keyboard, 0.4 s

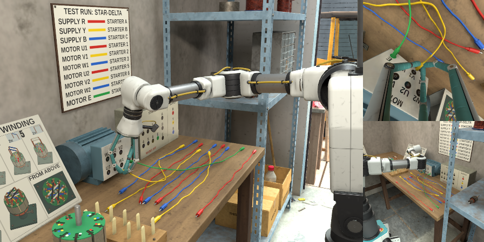R -203 482 1108, -21 97 11, -26 5 -96, 6, tips 0 -15 198, 5 3 197, -6 2 198. Base. Camera 533, 0 27 96, 100 1 0

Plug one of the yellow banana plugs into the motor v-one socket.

> a6 r3 w3
